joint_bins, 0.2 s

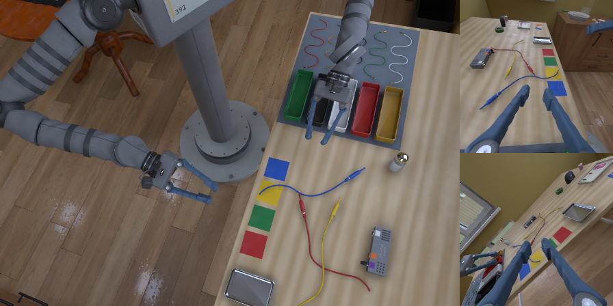R joints 26 81 -56 123 -16 -16 -51, 545 -297 166, 83 45 -33, 23 -82 -52, 24. L joints 64 47 -83 102 90 -32 171, 592 58 120, 39 -72 -58, -90 -44 -5, 31. Camera 867 -335 1057, -39 15 -91, 60 79 -12

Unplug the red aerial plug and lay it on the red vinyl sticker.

130 125 126 128 135 123 127 49 126 122 131 124 125 125 131 64
